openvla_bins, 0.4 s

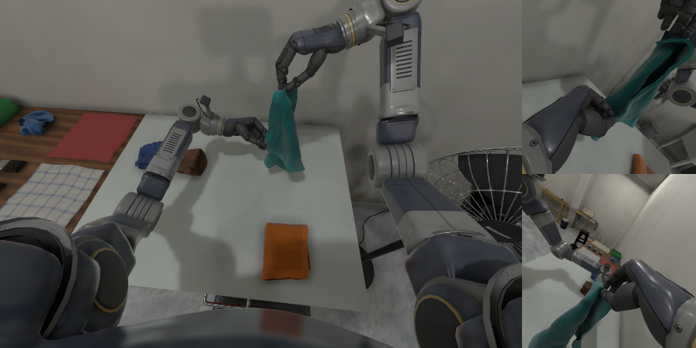R 62 -205 449, -41 59 70, -91 -26 -31, 0, tips 20 44 122, 20 61 126, 4 53 124, -13 52 121, -28 53 110. L 11 -94 599, 70 71 -9, -68 62 -40, 0, tips 15 -44 122, 19 -57 125, 4 -53 123, -13 -50 122, -28 -52 109. Base. Head 5 57. Camera 1432, 0 -54 -84

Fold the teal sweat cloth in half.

129 128 128 128 130 131 0 128 128 128 128 128 128 128 128 128 128 128 128 128 128 128 127 128 128 129 126 128 0 128 128 128 128 128 128 128 128 128 128 128 128 128 128 128 128 128 128 128 128
